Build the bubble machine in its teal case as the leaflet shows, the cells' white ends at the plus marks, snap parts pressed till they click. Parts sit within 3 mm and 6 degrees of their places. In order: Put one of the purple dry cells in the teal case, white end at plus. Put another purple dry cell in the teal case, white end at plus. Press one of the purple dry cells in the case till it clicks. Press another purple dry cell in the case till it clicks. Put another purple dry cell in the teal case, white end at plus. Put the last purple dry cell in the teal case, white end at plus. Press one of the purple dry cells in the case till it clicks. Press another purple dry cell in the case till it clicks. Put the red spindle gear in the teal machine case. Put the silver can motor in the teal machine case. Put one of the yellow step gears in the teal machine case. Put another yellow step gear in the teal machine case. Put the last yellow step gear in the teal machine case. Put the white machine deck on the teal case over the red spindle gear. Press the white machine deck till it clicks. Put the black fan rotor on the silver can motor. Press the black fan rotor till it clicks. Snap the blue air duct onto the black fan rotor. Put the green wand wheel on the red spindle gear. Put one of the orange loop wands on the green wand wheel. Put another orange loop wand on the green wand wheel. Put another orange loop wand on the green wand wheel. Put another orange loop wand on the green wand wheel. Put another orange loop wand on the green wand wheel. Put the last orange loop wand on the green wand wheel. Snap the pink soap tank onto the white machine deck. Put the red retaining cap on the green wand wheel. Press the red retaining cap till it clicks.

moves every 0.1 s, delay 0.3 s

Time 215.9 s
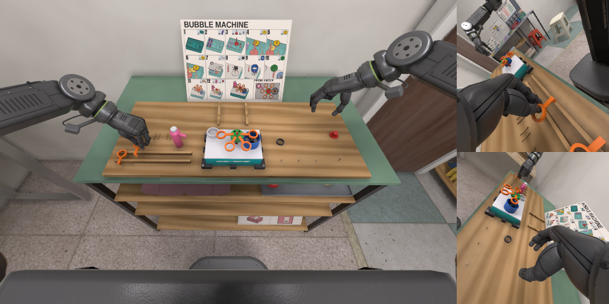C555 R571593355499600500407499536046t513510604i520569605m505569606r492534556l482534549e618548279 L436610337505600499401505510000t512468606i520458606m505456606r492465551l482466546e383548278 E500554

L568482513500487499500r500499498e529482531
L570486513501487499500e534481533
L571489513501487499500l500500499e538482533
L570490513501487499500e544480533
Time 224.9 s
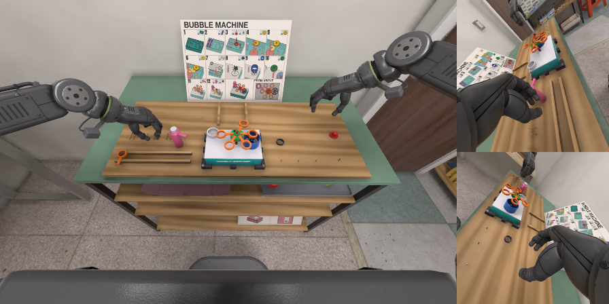C555 R571594355499600500407499536046t513510604i520569605m505569606r492534556l482534549e618548279 L438607338503600502407504463012t512473604i520448605m505448606r492466555l482467550e378548268 E500554

L461519495501524500500e504507508
L462519495500524500500e505505511
L465518495500523500500e507504514
L472515496500518500500
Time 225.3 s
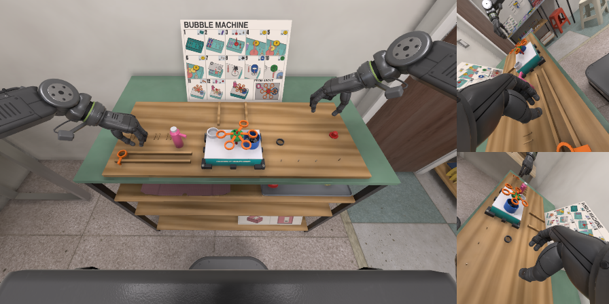C555 R571594355499600500407499536046t513510604i520569605m505569606r492534556l482534549e618548279 L427612336505600501401505487012t512473604i520448605m505448606r492466555l482467550e377551267 E500554

L480511497500513500500
L489506498500508501500
hold
L498500499
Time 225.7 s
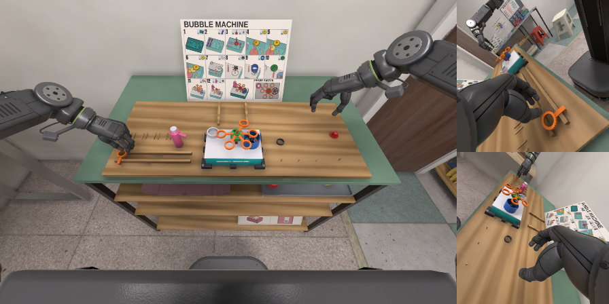C555 R571593355499600500407499536046t513510604i520569605m505569606r492534556l482534549e618547279 L415618334507600500401507512012t512473604i520448605m505448606r492466555l482467550e379553271 E500554

hold
hold
hold
hold
L500505499500502500500
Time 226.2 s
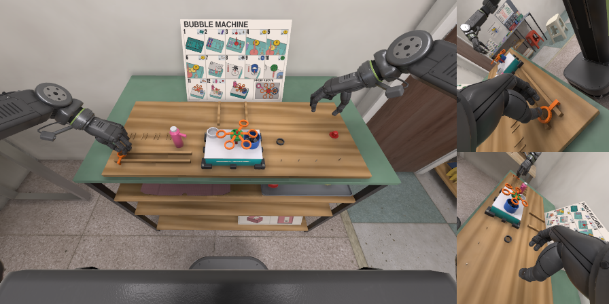C555 R571593355499600500407499536046t513510604i520569605m505569606r492534556l482534549e618547279 L414619334506600500401506516012t512473604i520448605m505448606r492466555l482467550e379553272 E500554

L500510499500504500500
L500513499500504500500
L501512499500503500500
L501508499
hold
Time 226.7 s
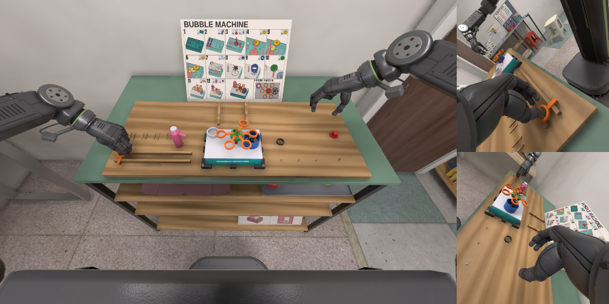C555 R571593355499600500407499536046t513510604i520569605m505569606r492534556l482534549e618547279 L414621334506600499402506519012t512473604i520448605m505448606r492466555l482467550e380554273 E500554

hold
hold
L500500499t500499500i500502500m500503499
L500501499t500496500i500505500m500506499
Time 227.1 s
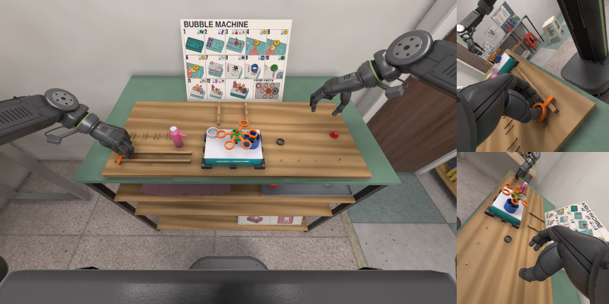C555 R571593355499600500407499536046t513510604i520569605m505569606r492534556l482534549e618547279 L414624334506600499402506520012t512473604i520448605m505448606r492466555l482467550e380555274 E500554

Lm500505500
Lt500496500i500505500m500504500
L500500499t500497500i500505500m500505500
Lt500497500i500505500m500505500
Lt500499500m500503500
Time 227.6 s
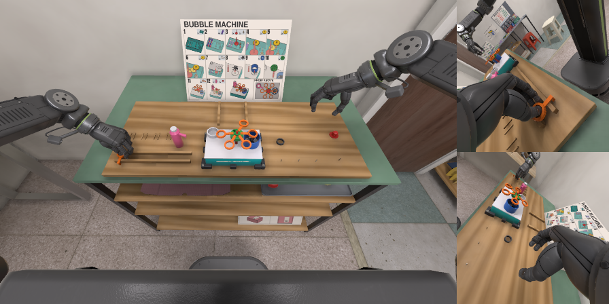C555 R571593355499600500407499536046t513510604i520569605m505569606r492534556l482534549e618547279 L414624334506600499402506520003t512469604i520453605m505453605r492466555l482467550e380555274 E500554

Lt501496498m500502498
Lt501493497i499503498m500503497r500500497l501500498
L500499500
L503490500t500495499i499502499m499504499
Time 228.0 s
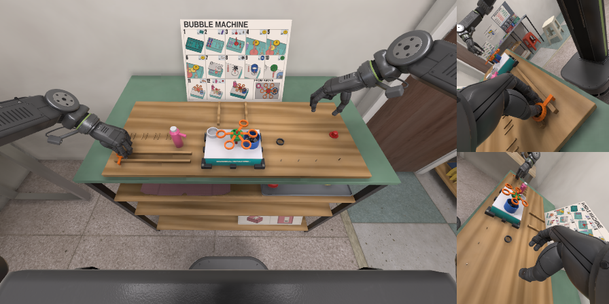C555 R571593355499600500407499536046t513510604i520569605m505569606r492534556l482534549e618547280 L414624334506600499402506520000t512469604i520456606m505455606r492466555l482467550e380555274 E500554

L508480501500498500500r500500498l500500498
L521469503500496500500i499503499
L535463505500493500500t501495499
L547459508500491500500e504483506
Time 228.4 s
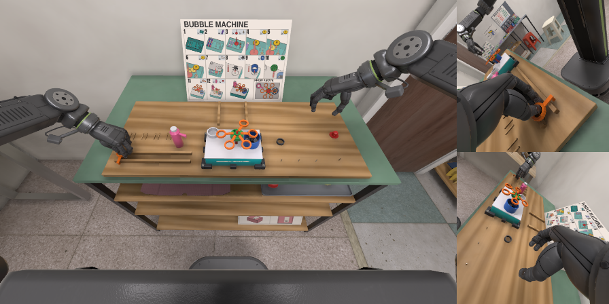C555 R571593355499600500407499536046t513510604i520569605m505569606r492534556l482534549e618547279 L415622335506600499402506520000t512468604i520456606m505456606r492466552l482467547e380554274 E500554

L554460509500489500500r499499499l500499499
L559463510500489499500t501493498
L562469511500489499500i499503499m500503498r500499499
L565476511500489499500t501492498i499504499r500499498l500500499e518485525
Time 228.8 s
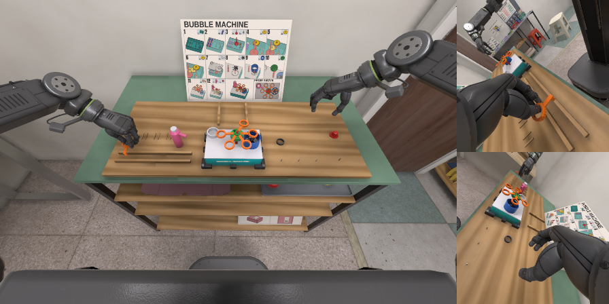C555 R571593355499600500407499536046t513510604i520569605m505569606r492534556l482534549e618547279 L428609337505600500401505510000t512468604i520456605m505456606r492466551l482467546e381550274 E500554

L568482512500489499500e522484528
L569487512500489499500m500504498e526483530
L569490512500488499500l500499499
L569491512501488499500
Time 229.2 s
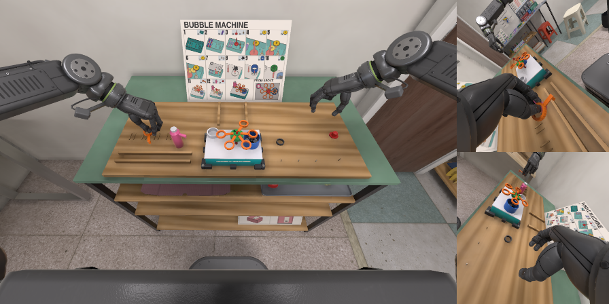C555 R571594355499600500407499536046t513510604i520569605m505569606r492534556l482534549e618548279 L449601342505600500400505498000t513467605i520456606m505456605r492465549l482466545e386545281 E500554

L570491512501488499500
L570491512501489499500e544481533
L570492512501489499500e549480532
L568495512501489499500e553481530
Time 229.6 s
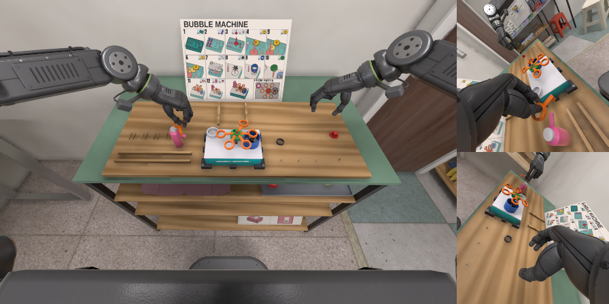C555 R571593355499600500407499536046t513510604i520569605m505569606r492534556l482534549e618547279 L471597346505600500401505485000t513467605i520456606m505456605r492465549l481465544e396539292 E500554

L564501511501489500500e553485526
L550509509501491499500e545491520
L533515505501493499500
L516513502
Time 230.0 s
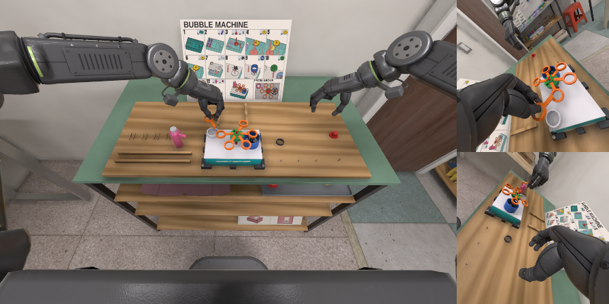C555 R571594355499600500407499536046t513510604i520569605m505569606r492534556l482534549e618547279 L493596351505600501404505473000t513467605i520456606m505456605r492465549l481465544e412533302 E500554

hold
Lt500494498m500503499
Lt500495498i499503499l501501501
Lr500500501
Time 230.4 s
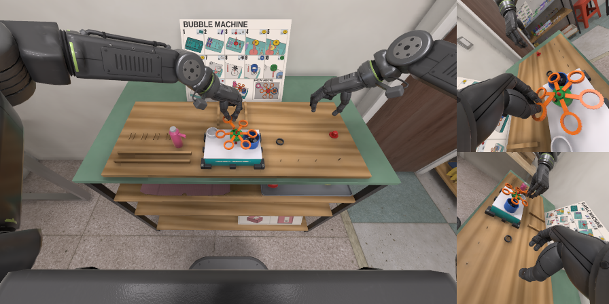C555 R571593355499600500407499536046t513510604i520569605m505569606r492534556l482534549e618547279 L502599353505600502406506467000t513467605i520456606m505456605r492465549l481465544e420531305 E500554

hold
hold
hold
hold
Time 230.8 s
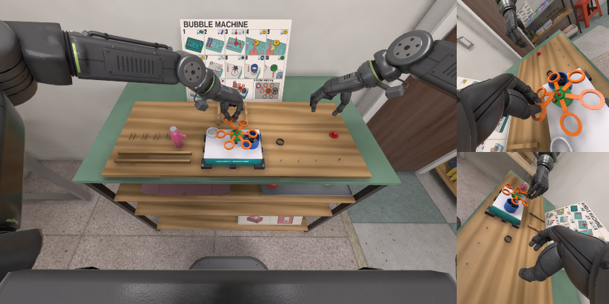C555 R571593355499600500407499536046t513510604i520569605m505569606r492534556l482534549e618547279 L502600353506600502406506467000t512468604i520456606m506456606r492465549l482466545e420531305 E500554

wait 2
L500501500501501499500
L500503500502502498500
L500504499
L500505499
L500505499500501499500
L499505499
L499504499
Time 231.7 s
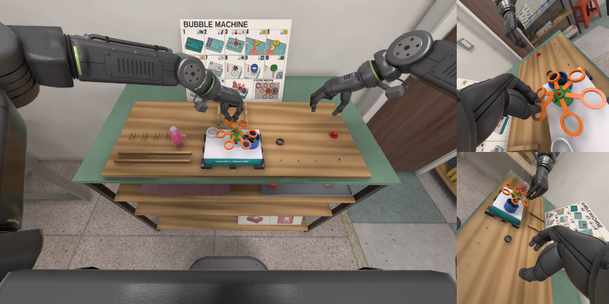C555 R571593355499600500407499536046t513510604i520569605m505569606r492534556l482534549e618547279 L502601353507600503405508468000t512468604i520456606m506456606r492465549l482466545e420533306 E500554

hold
hold
hold
L499501498500499501500
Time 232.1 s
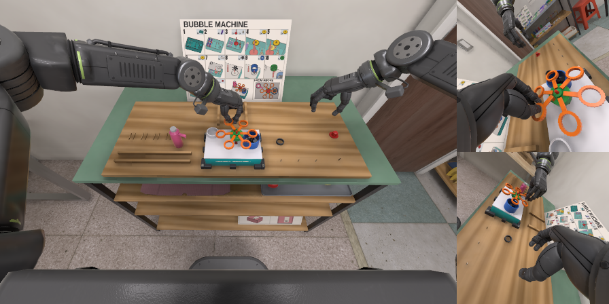C555 R571593355499600500407499536046t513510604i520569605m505569606r492534556l482534549e618547279 L502603353508600503405508469000t512468604i520456606m506456606r492465549l482466545e419535306 E500554

L499503498500499502500
L499504498500499502500
hold
L500501499500503501500
L501500500500505500500
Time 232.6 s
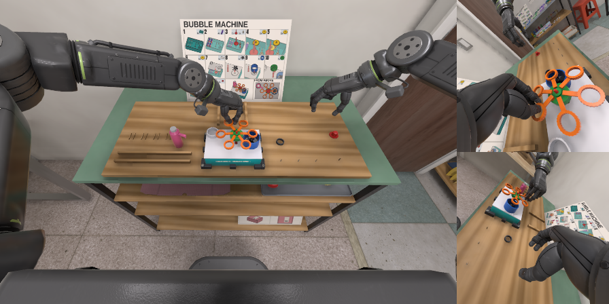C555 R571593355499600500407499536046t513510604i520569605m505569606r492534556l482534549e618547279 L502603353507600503405508468000t512468604i520456606m506456606r492465549l482466545e420534306 E500554

L501500500500505500500
hold
hold
hold
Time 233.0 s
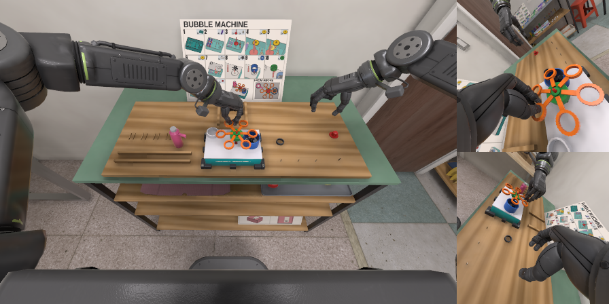C555 R571593355499600500407499536046t513510604i520569605m505569606r492534556l482534549e618547279 L503604353506600503404506471000t512468604i520456606m506456606r492465549l482466545e420536307 E500554

hold
L499501499495500497500t500497499i500501499m500502499
L498503500491500495500t500501500i500501500m500501500
L498503501491500495500i500499500m500499500
L498502500t500501500i500498500m500498500
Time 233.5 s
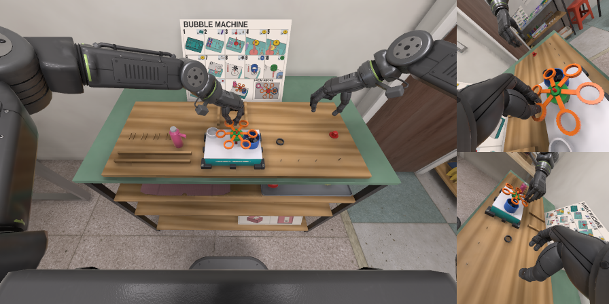C555 R571593355499600500407499536046t513510604i520569605m505569606r492534556l482534549e618547279 L503604353506600503404506473000t512468604i520456606m506456606r492465549l482466545e420537307 E500554

L499500499498500498500t500502500i500497500m500497500
L499498498t500503500i500496500m500497500
L500488498505500502500t500504500i500493500m500494500r500500502l500500501
L498478497509500505500t500502500i500495500r500502503
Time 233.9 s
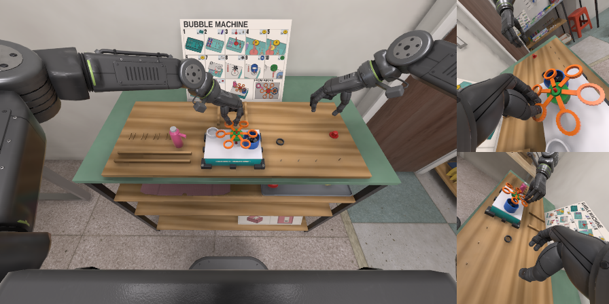C555 R571593355499600500407499536046t513510604i520569605m505569606r492534556l482534549e618547279 L503605353510599494404508472002t512469605i520455606m506454606r492465549l482466545e419542307 E500554

L491475497509496505500l500500501e497464491
L480477496505492504500r500501504l500500501
L464483496502485503500l500500501
L451489495500480502500r500500502l500500501
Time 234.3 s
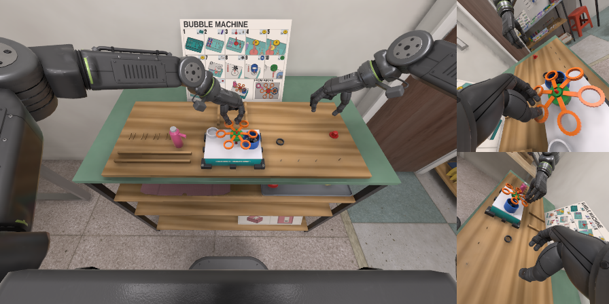C555 R571593355499600500407499536046t513510604i520569605m505569606r492534556l482534549e618547279 L503602353509600498404508473011t512473605i520449606m506449606r492465551l482466546e419539307 E500554

L443496494499477502500r500500501l500500501e467478473
L440502493498476501500l500500501e463490472
L439507493498475502500l500500501e460503473
L440510494498475502500l500500501e458514473
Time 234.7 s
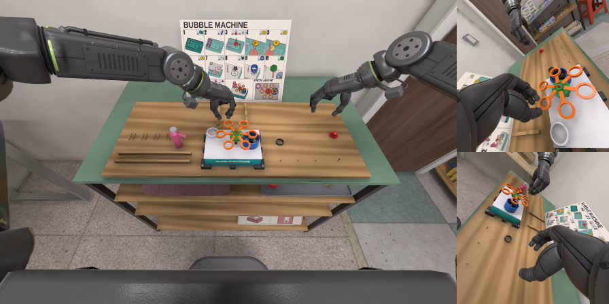C555 R571594355499600500407499536046t513510604i520569605m505569606r492534556l482534549e618548279 L491597352504600503410505457012t512473605i520448606m506448606r492467555l482466547e411526299 E500554

L441511494498475502500l501501502e457524473
L443512495498476501500e459531473
L452510496498480501500e467530477
L464508496499485501500e476526482
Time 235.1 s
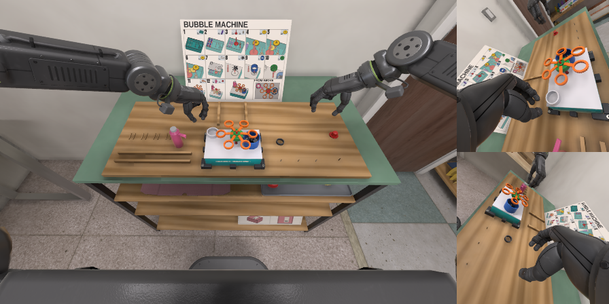C555 R571593355499600500407499536046t513510604i520569605m505569606r492534556l482534549e618547279 L471598350502600502425503433012t512473605i520448606m506448606r492467555l482466548e397528289 E500554

L479505497499491501500e487517490
hold
hold
hold
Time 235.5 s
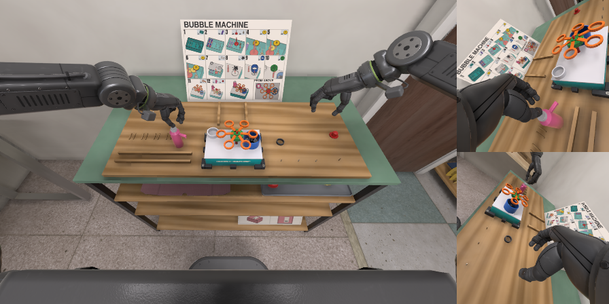C555 R571593355499600500407499536046t513510604i520569605m505569606r492534556l482534549e618547279 L457602349501600500442501419012t512473605i520448606m506448606r492467555l482467550e388537282 E500554

hold
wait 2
L499511499t500505500i500495500m500496500
L499521499t500511500i500490500m500490500
L499527500t501515500i500485500m500486500
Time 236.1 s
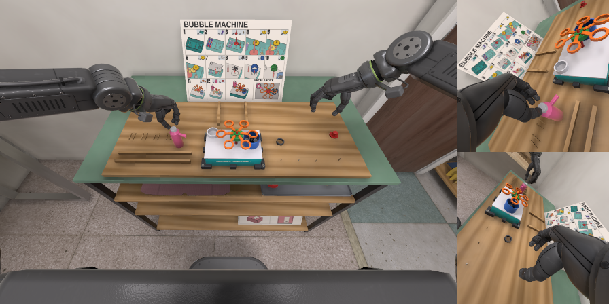C555 R571593355499600500407499536046t513510604i520569605m505569606r492534556l482534549e618547279 L455602348501600500443500418012t512473605i520448606m506448606r492467555l482467550e387538282 E500554

L500525499t501514500i500487500m500487500
L500516499m500492499
hold
L500502499
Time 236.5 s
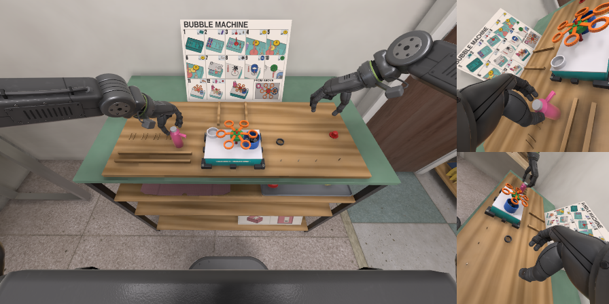C555 R571593355499600500407499536046t513510604i520569605m505569606r492534556l482534549e618547279 L455610349501600500443500418040t513487605i520434606m506434606r492467555l482467550e388541283 E500554

hold
hold
hold
L500500499t500494500i500504500m500505501
L499501499
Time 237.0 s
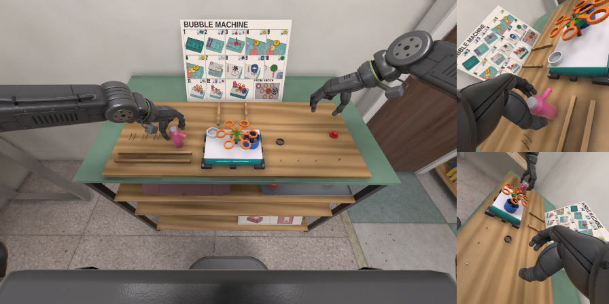C555 R571593355499600500407499536046t513510604i520569605m505569606r492534556l482534549e618547279 L455612349501600500443500418048t513491605i520431606m506430605r492467555l482467550e388542284 E500554

Li500505500m500505500
Lt500496500i500506500m500506500
L500500499t499496500i500506500m500506500
Lt499496500i500507500m500506500
Lt500495500i500507500m500506500
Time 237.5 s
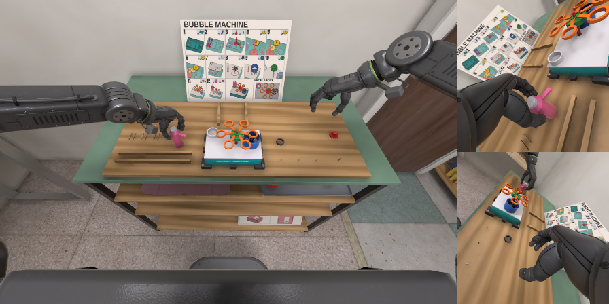C555 R571593355499600500407499536046t513510604i520569605m505569606r492534556l482534549e618547279 L455612349501600500443500418036t513485605i520437606m506437606r492467555l482467550e388542284 E500554

Lt500495500i500507500m500506500
Lt500500499i500502499m500506499
Lt501484496i499509497m499507497r500500499
Lt503469489i498515495m499512494r500500498l500500498
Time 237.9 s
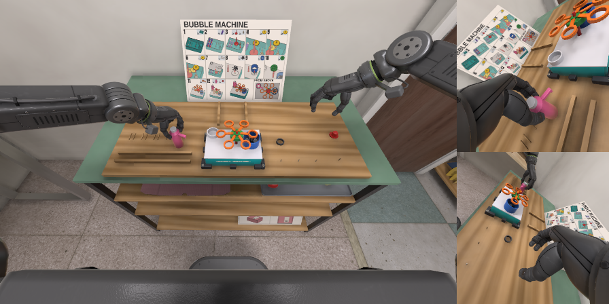C555 R571593355499600500407499536046t513510604i520569605m505569606r492534556l482534549e618547279 L455612349501600500443500418027t512483605i520443606m506444606r492467555l482467550e388542284 E500554

Lt505459481i497520492m499516491r500500497
hold
Lt506461482i496521492m499518491r500500498l501500498
Lr500500498
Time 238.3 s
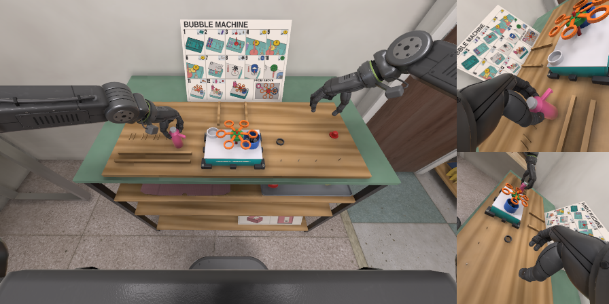C555 R571593355499600500407499536046t513510604i520569605m505569606r492534556l482534549e618547279 L455612349501600500443500418023t512481604i521444605m506445605r492467554l482467548e388542284 E500554

L500498499r500500498l500500498
L502491499
L505482499i499522492r500500498l500500498
L515473499500502500500e509484506
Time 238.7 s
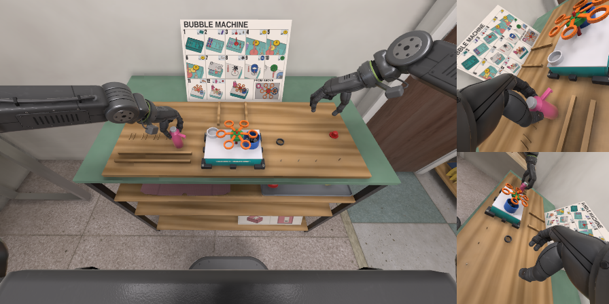C555 R571593355499600500407499536046t513510604i520569605m505569606r492534556l482534549e618547279 L455612349501600500443500418023t512480604i518444605m506445605r492467551l483467546e388542284 E500554

L526467500500503500500e514481511
L538463501500504500500r500499498l500499499e522478518
L546462502500505500500
L551465502500505500500
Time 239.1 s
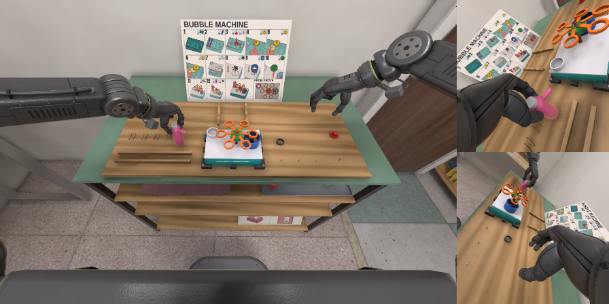C555 R571593355499600500407499536046t513510604i520569605m505569606r492534556l482534549e618547279 L459605349501600500442500418023t512480604i519444606m507445605r492467549l482467544e390538285 E500554

L551471502500505500500
L547484502500504500500
L539496501r499499499l500499499e530493520
L526507500500502500500
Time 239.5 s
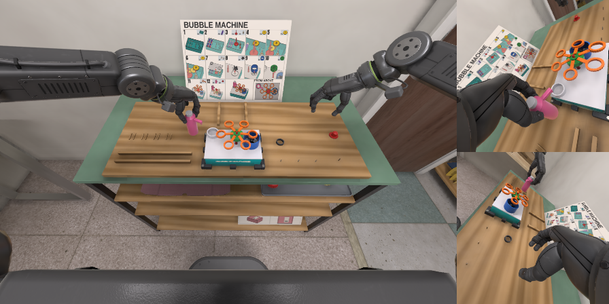C555 R571594355499600500407499536046t513510604i520569605m505569606r492534556l482534549e618548279 L475594350500600500438500422023t512480604i519444606m507445605r492466548l482466544e399532292 E500554

L515511500
L506509499501501499500
Lr500498500
hold
